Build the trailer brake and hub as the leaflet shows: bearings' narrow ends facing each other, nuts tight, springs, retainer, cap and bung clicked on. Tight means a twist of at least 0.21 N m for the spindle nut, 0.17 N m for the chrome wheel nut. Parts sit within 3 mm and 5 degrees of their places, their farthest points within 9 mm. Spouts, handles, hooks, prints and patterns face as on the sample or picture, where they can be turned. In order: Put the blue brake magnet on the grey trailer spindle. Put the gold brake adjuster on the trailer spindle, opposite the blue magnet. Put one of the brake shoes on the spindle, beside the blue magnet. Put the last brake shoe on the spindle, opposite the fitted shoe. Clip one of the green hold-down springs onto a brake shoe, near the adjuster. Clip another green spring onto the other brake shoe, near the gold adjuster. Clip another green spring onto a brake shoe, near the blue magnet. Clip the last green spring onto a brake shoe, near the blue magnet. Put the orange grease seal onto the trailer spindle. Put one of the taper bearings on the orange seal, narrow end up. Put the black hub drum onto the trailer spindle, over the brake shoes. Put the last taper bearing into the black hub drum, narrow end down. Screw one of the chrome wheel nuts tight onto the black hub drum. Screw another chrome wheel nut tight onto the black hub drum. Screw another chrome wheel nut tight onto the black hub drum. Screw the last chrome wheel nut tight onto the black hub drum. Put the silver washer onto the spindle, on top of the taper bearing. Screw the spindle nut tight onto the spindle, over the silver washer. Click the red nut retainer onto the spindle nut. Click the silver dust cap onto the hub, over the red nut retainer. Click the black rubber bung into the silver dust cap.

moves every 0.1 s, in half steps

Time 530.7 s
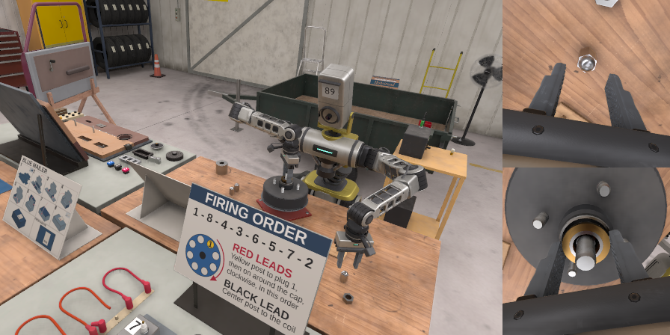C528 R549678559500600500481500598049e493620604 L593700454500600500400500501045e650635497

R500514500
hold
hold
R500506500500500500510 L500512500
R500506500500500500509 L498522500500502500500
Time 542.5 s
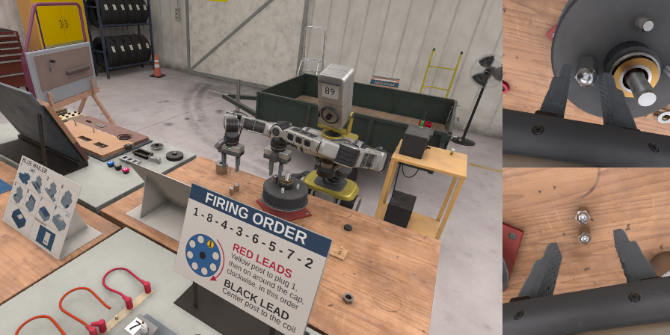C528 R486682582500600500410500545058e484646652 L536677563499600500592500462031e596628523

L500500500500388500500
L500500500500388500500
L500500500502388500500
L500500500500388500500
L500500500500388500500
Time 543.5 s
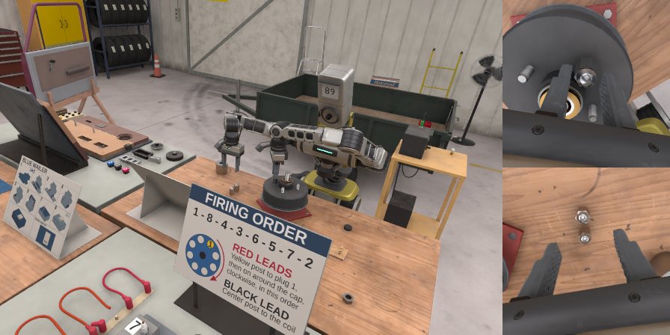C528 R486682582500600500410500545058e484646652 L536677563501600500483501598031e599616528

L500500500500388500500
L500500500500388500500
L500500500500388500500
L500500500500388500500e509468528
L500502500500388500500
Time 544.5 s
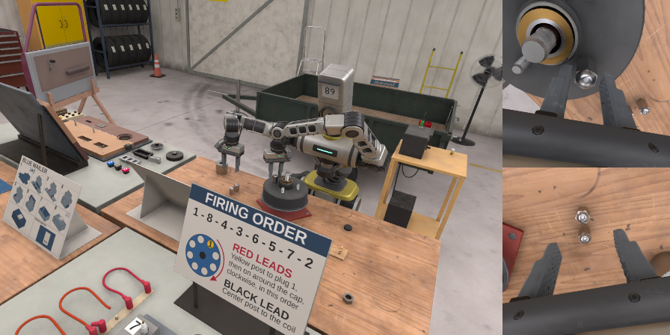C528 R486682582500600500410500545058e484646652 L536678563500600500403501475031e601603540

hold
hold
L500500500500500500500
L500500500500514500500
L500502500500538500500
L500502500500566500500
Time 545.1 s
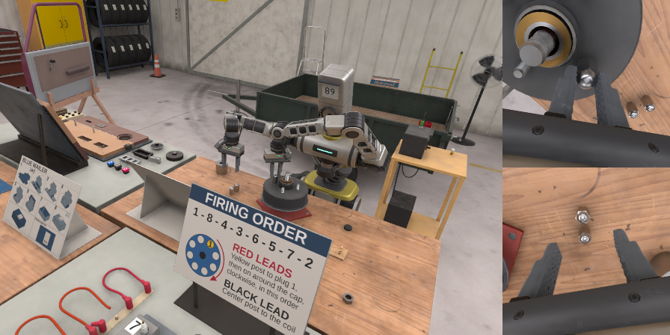C528 R486682582500600500410500544058e484646652 L536678563500600500401500487021e601604539

L500502500500592500500
L500502500500608500500
L500502500500610500500
L500502500500610500500
L500502500500612500500
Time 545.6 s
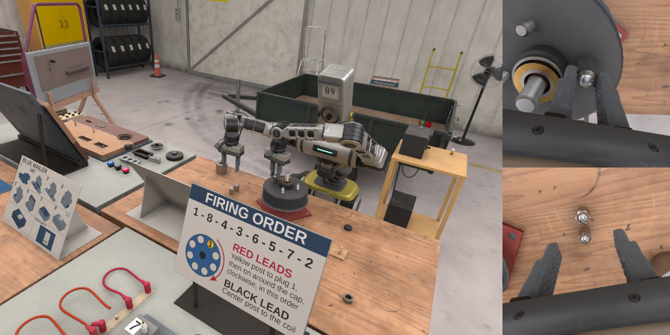C528 R486682582500600500410500545058e484646652 L536678563500600500434500575021e600612531

L500502500500612500500e495524483
L500502500500610500500
L500502500500610500500
L500502500500612500500
L500502500500612500500
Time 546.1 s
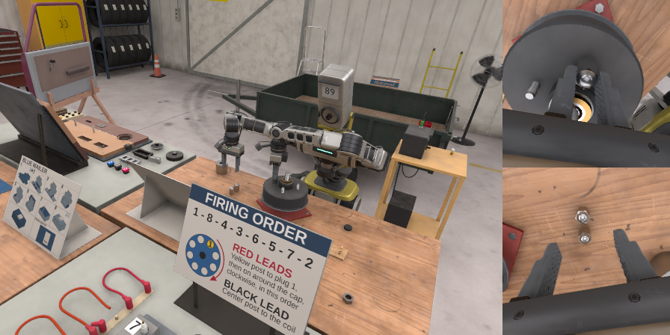C528 R486682582500600500410500545058e484646652 L536678563500600500533500594021e598619526

L500502500500610502500
L500502500500610502500
L500502500500612500500
L500502500500612502500
L500502500500610502500e497516493
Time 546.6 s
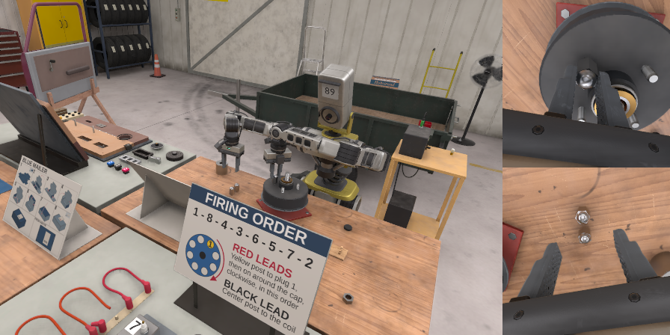C528 R486682582500600500410500545058e484646652 L536678563500600500598500517021e596627523

L498502500500610500500
L500502500500612502500
L500502500500612502500
L500502500500610500500
L500502500500610500500
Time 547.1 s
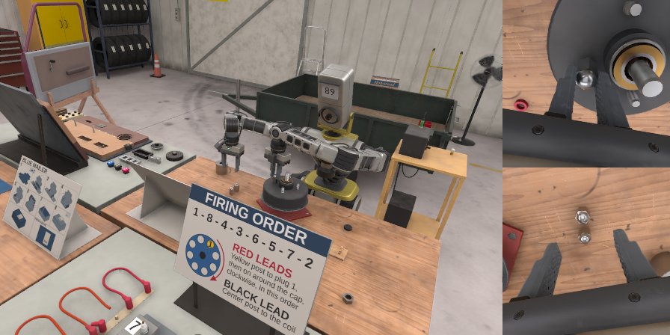C528 R486682582500600500410500545058e484646652 L536679563500600500564500423021e595632522

L500502500500612500500
L500502500500612500500
L500502500500610500500
L500502500500598500500
L500502500500576500500
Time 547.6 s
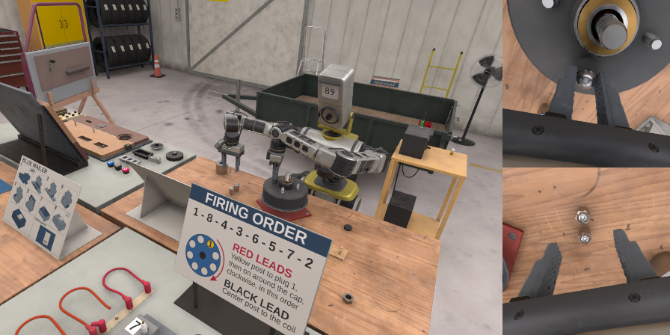C528 R486682582500600500410500544058e484646652 L536679563500600500468500405021e594636521

L500502500500548500500
L500502500500522500500
hold
hold
L500502500502498500510
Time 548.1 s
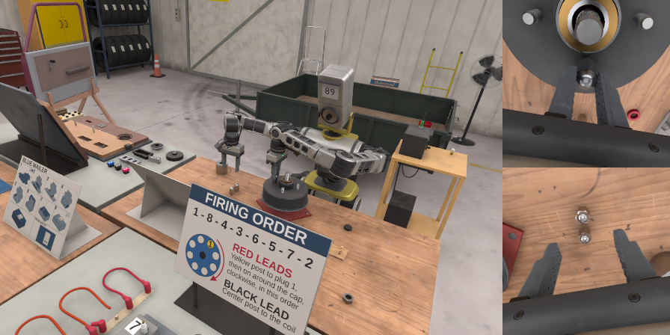C528 R486682582500600500410500545058e484646652 L536679563500600500447500415021e593637521

hold
hold
hold
L500498502500496500500
L500492500500474500500
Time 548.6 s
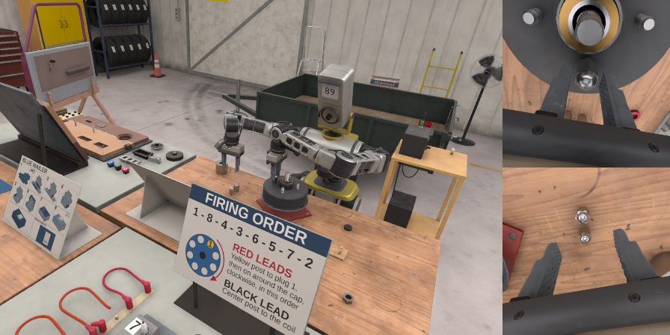C528 R486682582500600500410500545058e484646652 L536679563500600501449501414031e594637521

L500488500500446500500
L500492500500418500500
L500498500500398500500e504480503
L500500500500390500500
L500500500500388500500
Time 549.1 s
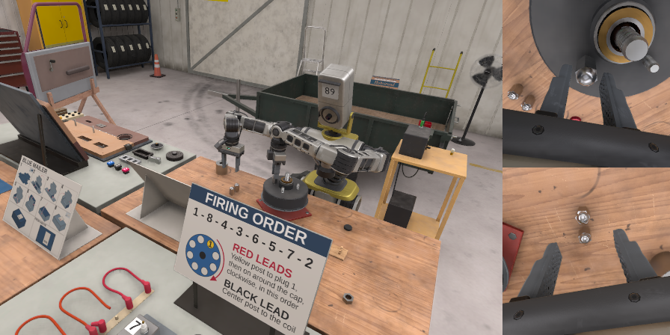C528 R486682582500600500410500544058e484646652 L536677563499600500525500403031e595633521

L500500500500388500500
L498500500500388500500
L500500500502388500500e508476503
L500500500502388500500
L500498500500388500500
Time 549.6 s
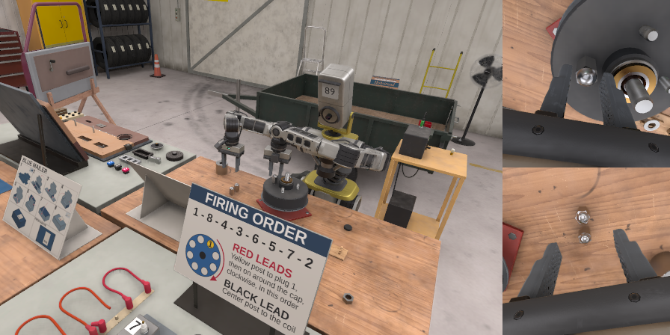C528 R486682582500600500410500545058e484646652 L536677563499600500597501475031e596627523

L500500500500388500500
L500500500500388500500
L500500500502388500500
L500500500502388500500e508472512
L500500500500388500500
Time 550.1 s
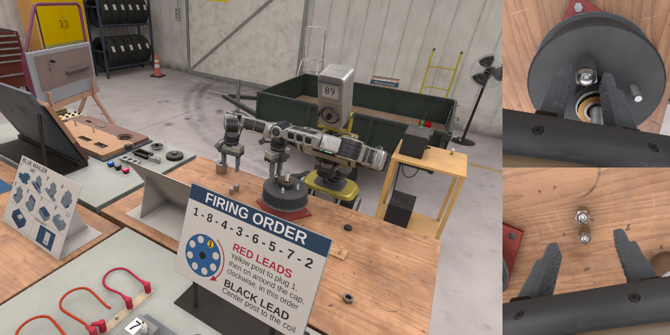C528 R486682582500600500410500545058e484646652 L536677563500600500568500573031e598621525

L500500500500388500500
L500500500500388500500
L500500498500388500500
L500500500500388500500
L502500500500388500500
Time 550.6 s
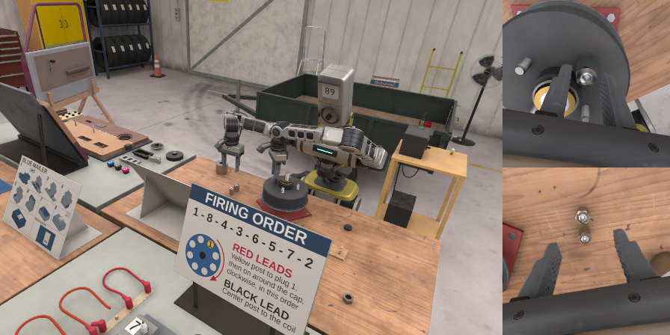C528 R486682582500600500410500545058e484646652 L536677563500600500469500595031e599614529

L500500500500388500500
L500500500502388500500e508468526
L500502500502392500500
L500504500500408500500
L500506500500428500500
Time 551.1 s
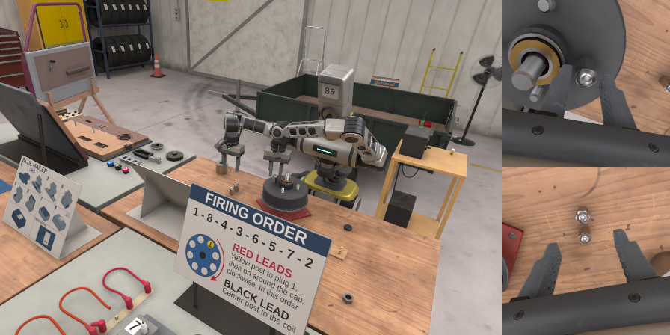C528 R486682582500600500410500544058e484646652 L536678563500600500403500524031e601606536

L500506500500456500500
L500502500500478500468
hold
hold
hold
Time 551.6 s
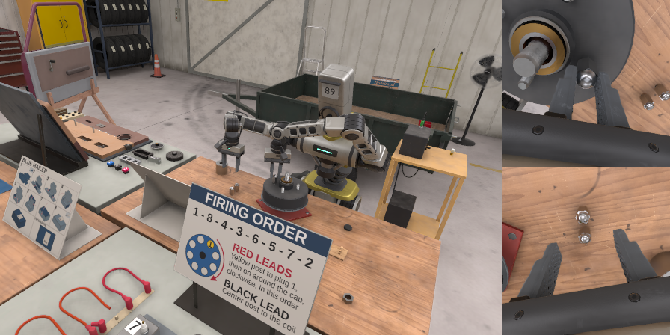C528 R486682582500600500410500544058e484646652 L536678563500600500400500502021e601605537

L500500500500504498500
L500500500500526500500
L500500500500554500500
L500502500500582498500
L500502500498600500500
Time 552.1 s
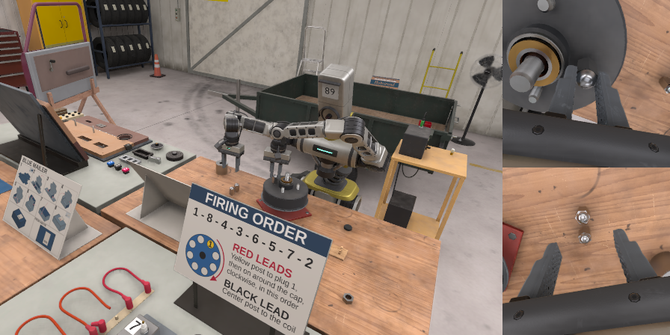C528 R486682582500600500410500545058e484646652 L536678563500600500408500540021e601608534

L500502500498608500500
L500502500500612500500
L500502500500612500500
L500502500498612500500
L500502500498612500500e494522487
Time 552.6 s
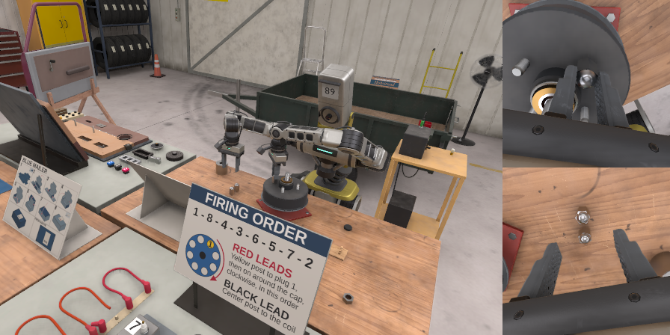C528 R486682582500600500410500545058e484646652 L536678563500600500489500599021e599617528

L500502500498610502500
L500502500500610502500
L500502500500612502500
L500502500500612502500
L500502500500612502500
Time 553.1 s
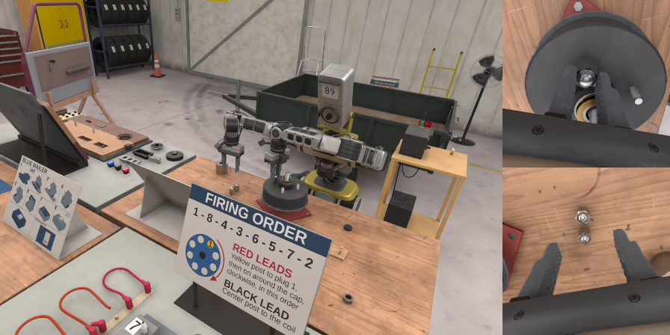C528 R486682582500600500410500545058e484646652 L536679563500600500581500558021e597624524

L500502500500612502500
L500502500500612502500
L500502500500612502500e497516493
L500502500500610502500
L500502500500610502500
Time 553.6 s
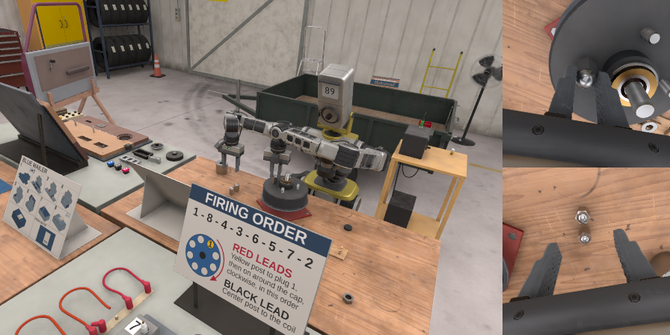C528 R486682582500600500410500545058e484646652 L536679563500600500591500458021e595629522

L500502500500612502500
L500502500502612502500
L500502500502612502500
L500502500502612502500
L500502500502608500500
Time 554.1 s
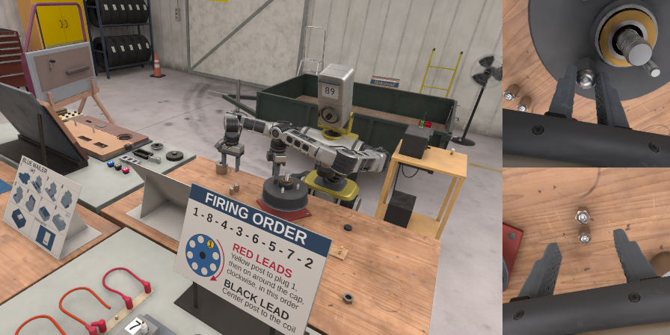C528 R486682582500600500410500545058e484646652 L536679563500600500507500400021e594634521

L500502500502588500500
L500502500502562500500
L500502500502534500500
hold
hold
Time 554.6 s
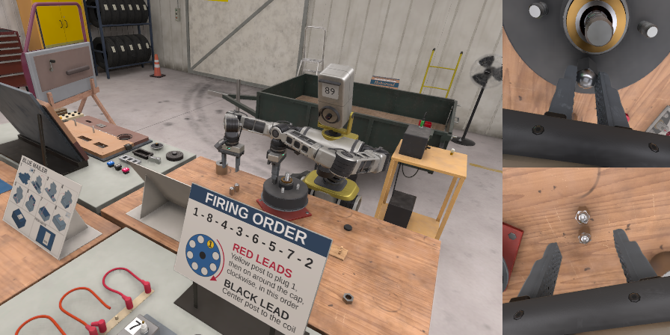C528 R486682582500600500410500545058e484646652 L536679563500600500458500409021e594636521

L500502500502500500510
hold
hold
hold
L500498502500494500500
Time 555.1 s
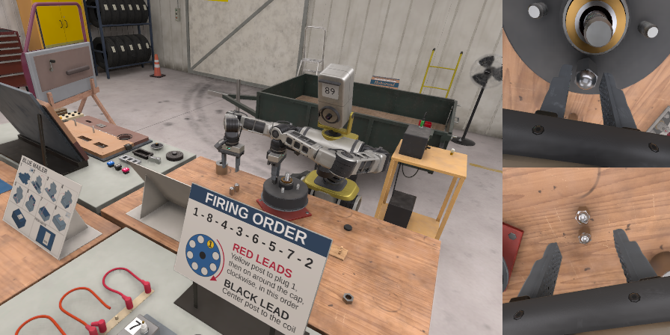C528 R486682582500600500410500545058e484646652 L536679563500600500458500409031e594637521

L500494502500472500500
L500490500500446500500
L500492498500418500500
L500498500500398500500
L498500500500388500500e508476503
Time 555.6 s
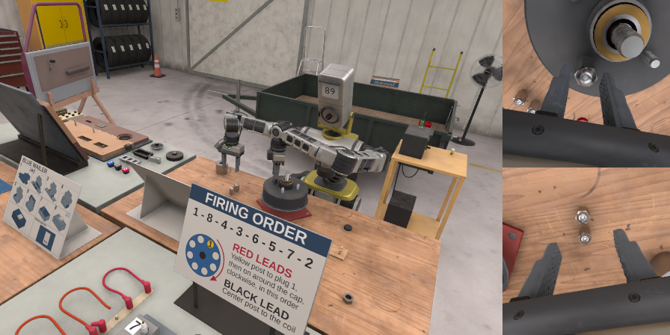C528 R486682582500600500410500545058e484646652 L536678563500600500516500401031e594634521

L500500500502386500500
L500498500502386500500
L500500500500388500500
L500500500500386500500
L500500500500386500500
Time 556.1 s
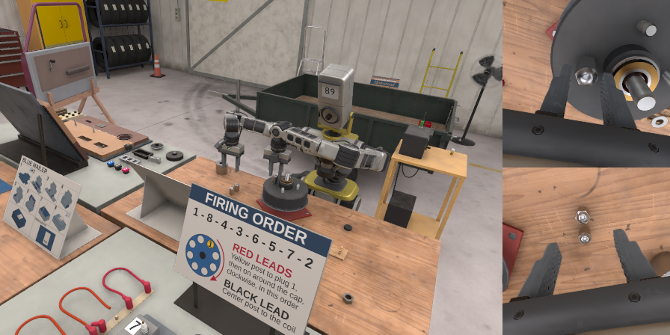C528 R486682582500600500410500545058e484646652 L536677563499600500595500468031e596628522

L500500500500386500500
L500500500500386500500
L500502500502386500500e506474509
L500502500502390500500
L500504500500406500500
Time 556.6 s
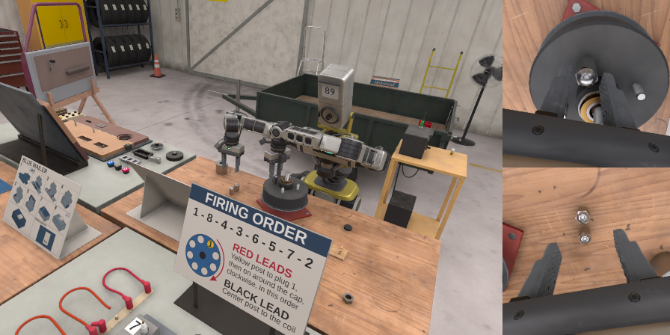C528 R486682582500600500410500545058e484646652 L536678563500600500573500568031e597622525

L500506500500428500500
L500504500500456500500
L500502500500478500468
hold
hold
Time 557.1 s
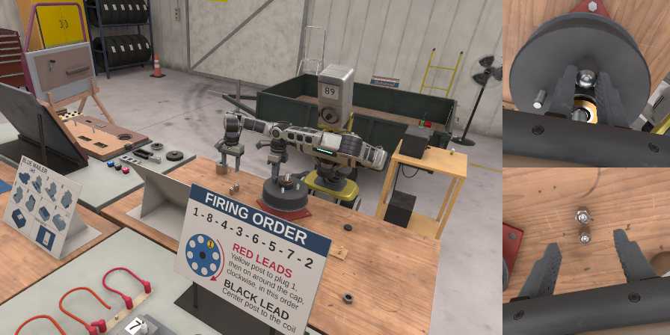C528 R486682582500600500410500545058e484646652 L536679563500600500542500591021e598620526

L500500500500500500500
L500500500500502500500
L500500500500516500500
L500502498500532500500
L498502498500548500500
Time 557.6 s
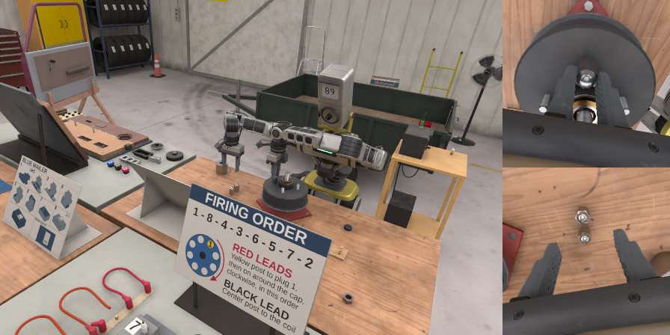C528 R486682582500600500410500545058e484646652 L536679563500600500557500582021e598621525

L498502498500558500500
L498502498500552500500
L499502496500538500500
L499502496500520500500
hold
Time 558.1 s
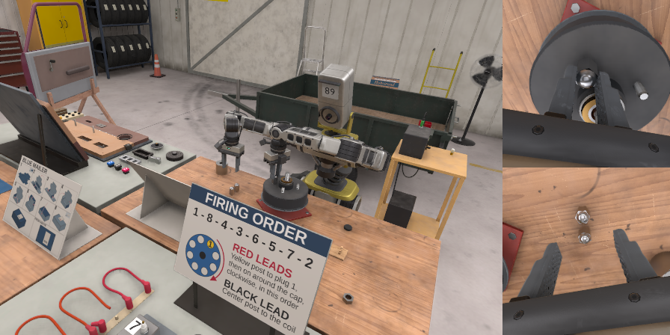C528 R486682582500600500410500545058e484646652 L536679563500600500582500558021e597624524

hold
L498502498500516500500
L498500498500534500500
L498500498500548500500
L500500498500558500500
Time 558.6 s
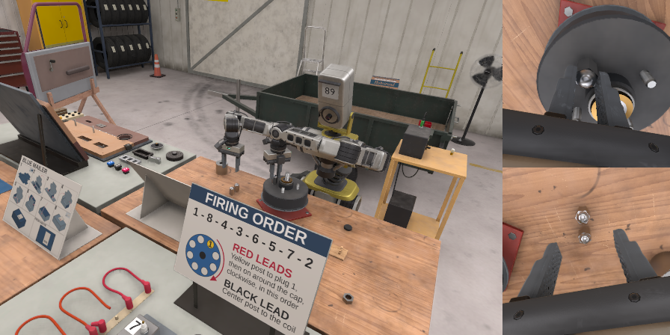C528 R486682582500600500410500545058e484646652 L536679563500600500595500532021e597625523

L500500498500552502500
L500500498500538500500
L498500498500520500500
hold
hold
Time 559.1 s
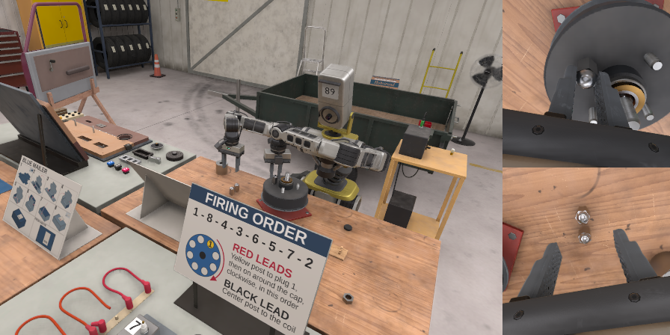C528 R486682582500600500410500545058e484646652 L536679563500600500600500509021e596627523

L500500498500514502500
L500500498500532502500
L500500498500548500500
L500502500500558500500
L500500500500552502500
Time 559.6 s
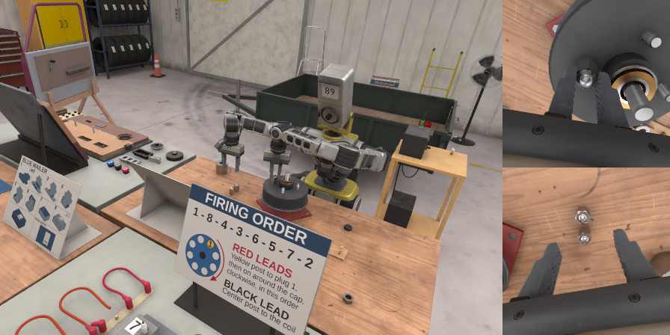C528 R486682582500600500410500545058e484646652 L536679563500600500595500470021e596629522

L500500500500538502500e500500500
L500500498500520500500
hold
hold
L500500500500514502500
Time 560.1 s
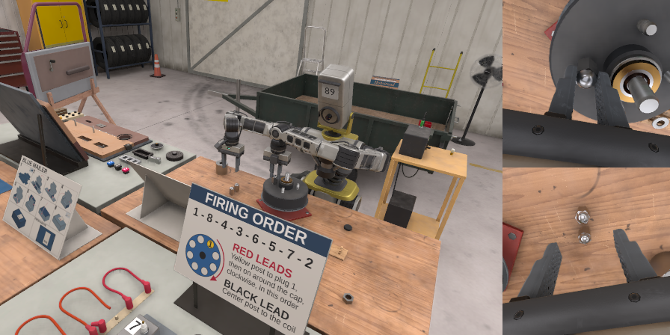C528 R486682582500600500410500545058e484646652 L536679563500600500590500456021e596629522

L500500500500532502500
L500500500500548500500
L500500500500558502500
L500500500500552502500
L498500500500538500500
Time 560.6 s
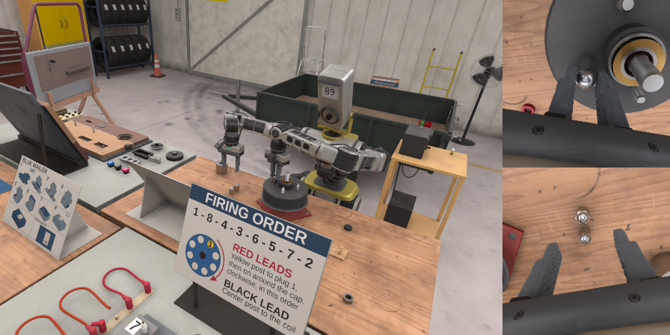C528 R486682582500600500410500544058e484646652 L536679563500600500562500422021e595632522

L498500500500520502500
L500500500500506502500
hold
hold
L500500500500516502500
L500500500500534502500
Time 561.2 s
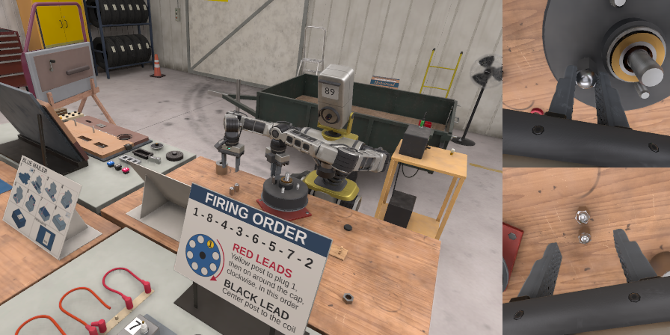C528 R486682582500600500410500544058e484646652 L536679563500600500554500416021e595632521

L500500500500550502500
L498500500500558502500
L498500498500552502500
L498500498500540502500
R500500500500498500500 L495500491498522502500
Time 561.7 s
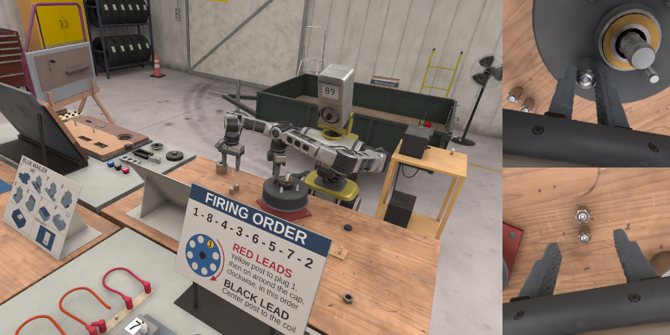C528 R486682583500600500410500545058e484646652 L537679565500600501514501401022e594635521

R498502498 L494500487498510502500
R498502498500500500500
hold
L494500487498504502500
L495500491500496502500
L497500493500488500500
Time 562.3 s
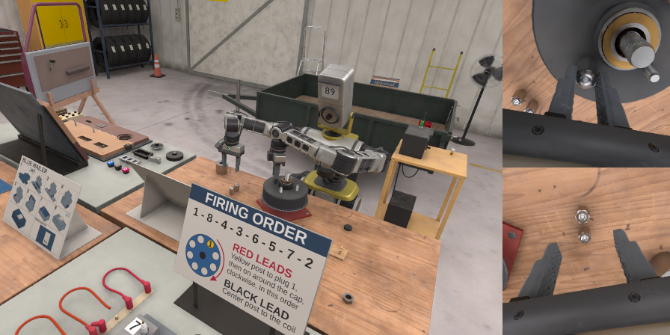C528 R486682582500600500410500544058e484646652 L537679565500600502513502401022e594635521

L497500493500484500500
L497500493500484500500
hold
hold
hold
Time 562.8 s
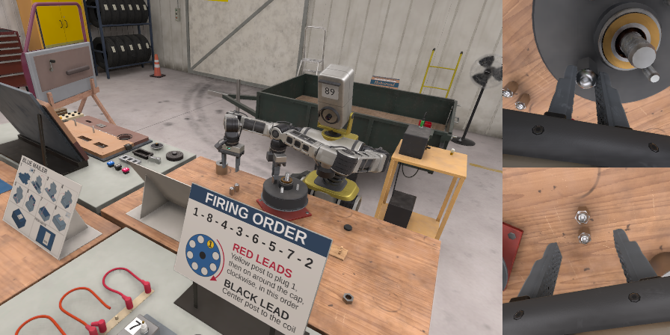C528 R486682582500600500410500544058e484646652 L536679564500600501522501402022e594634521

L500500498500498498514
hold
hold
hold
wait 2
R502500500500488500486 L500486500
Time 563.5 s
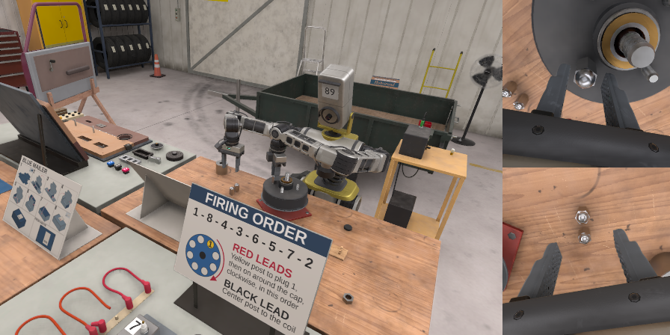C528 R486682582500600500410500543055e484646652 L536679563501600501523501403036e594634521

R504502503500472500500 L500468500
R503504505500454500500 L503454496500498500500
R505504505500438500500 L509448485500494500500e518456501
R507506507500428500500 L524454458500486500500e542450481
R507506507500424500500 L541466430500478502500
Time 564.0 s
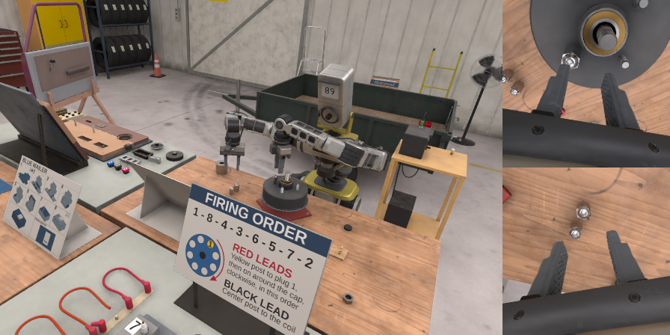C528 R487683584500600500400500490044e484647653 L540666557500600501530501405036e599626521

R507506507500424500500 L550480415500474500500
R507506507500424500500 L552492412500474500500
R507506507500424500500 L552502412500474500500
R507506507500422500500 L553506410498472498500
R507506507502422500500 L553508410498472498500
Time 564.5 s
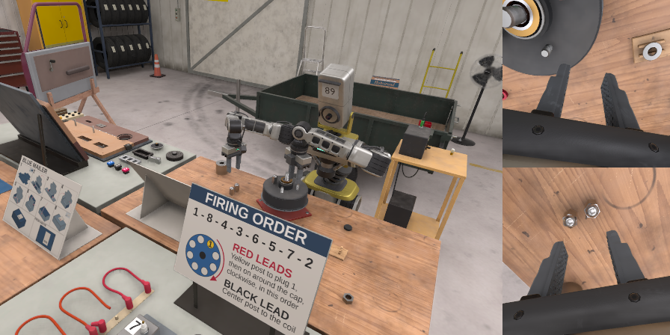C528 R489685586500600500433500426044e485648655 L555666532500600501554501416036e618626507

R507508507502424500500 L552510412500472500500e575508469
R507506507500424500500 L553512410500472500500
R507506507500422500500 L553512410498474500500
R507508507500422500500 L550518411498474500500
R507510507500424500500e506498511 L550526413500474498500
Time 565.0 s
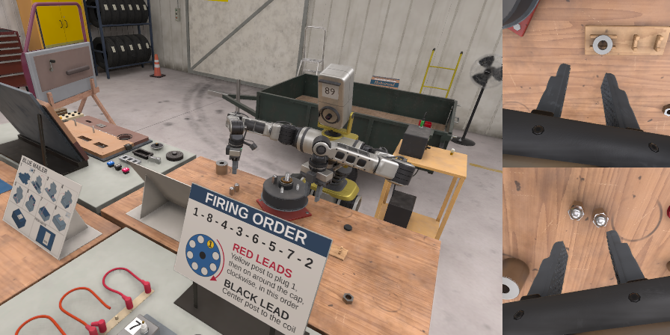C528 R491687588500600500500500400044e485650657 L569670507499600501574501432036e638631499

R507510507500424500500 L547534419500476498500
R507510505500422500500 L541544430498478500500
R505514507502422500500 L529546452498484500500
R505518507500424500500 L515540474500492500500
R507522507500426500500 L506528489
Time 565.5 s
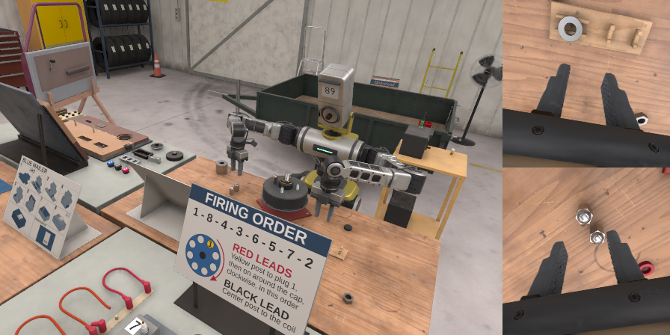C528 R493691590500600500567500426044e486650660 L577681494500600501583501444036e648637497

R507528507500428500500 L503516496
R505534507502444500500 L500506500
R503534505500464500500
R502526500500482500500
R500514500
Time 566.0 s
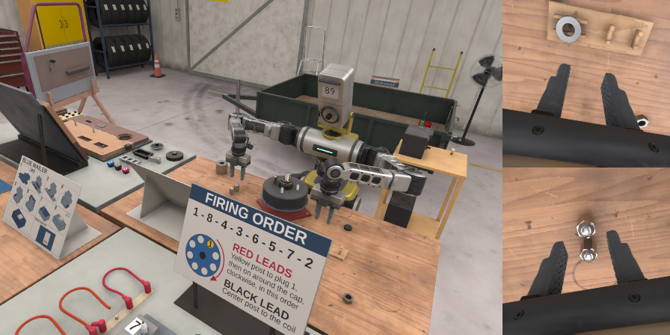C528 R494699591500600500590500456044e487652662 L577682494500600500583501444036e649638496

R500506500
R500502500
hold
hold
R500510500
R500524500
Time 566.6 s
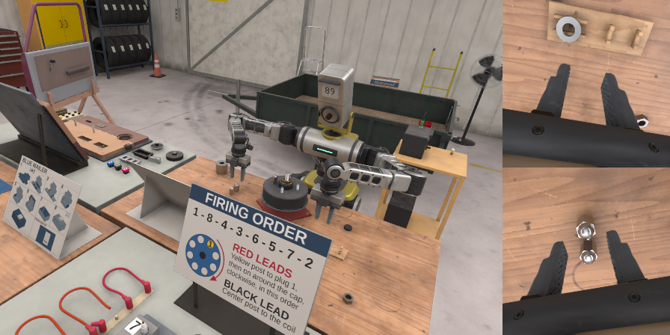C528 R494700591500600500589500455044e487652662 L577682494500600500583501444036e649638496

R498536502
R498542500
R500536500
R500524500
R500512500
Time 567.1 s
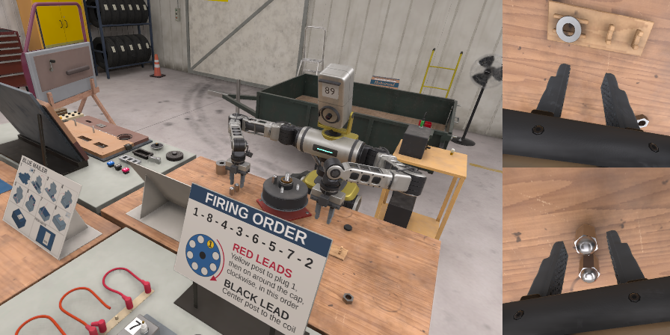C528 R493709591500600500589500455044e488653663 L577682494500600500583501444036e649638496

R500504500
hold
hold
R500500500500500498460
R500500500500500498460
R500500500500500500465
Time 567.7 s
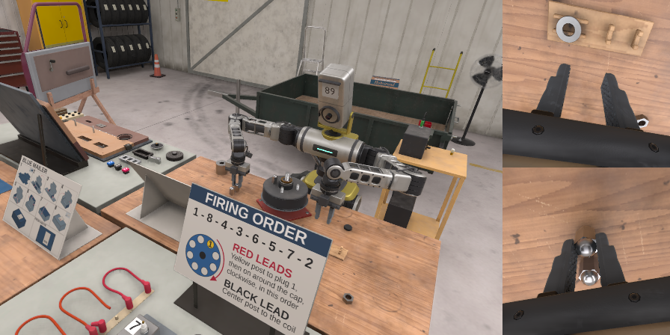C528 R493710591500600500589500455021e488653663 L577682494500600500583501444036e649638496

hold
R500492500
R500478500
R504456499500498500500
R513436496500494500500
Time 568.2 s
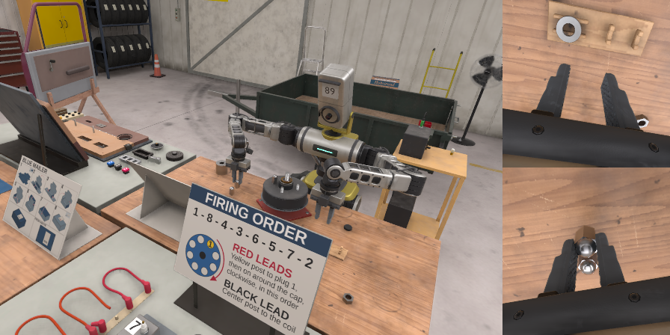C528 R494703591500600500590500456021e487653663 L577682494500600500583500444036e649638496

R528426491500488500500
R548422484500480500500
R563426479500472500500
R574434475500468500500
R580442474500466500500
